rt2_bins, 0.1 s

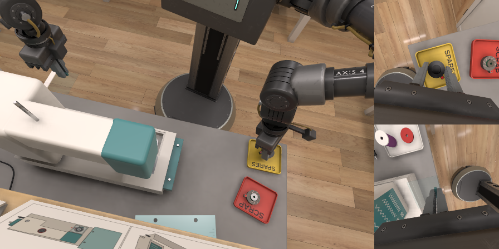R 509 -294 143, 0 0 -100, -97 -23 0, 5. L 408 356 40, 9 33 -94, 97 -25 0, 40. Camera 731 165 657, -42 -12 -90, -43 90 8

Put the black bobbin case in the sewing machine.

0 128 128 128 128 128 128 254 133 116 138 130 129 124 254
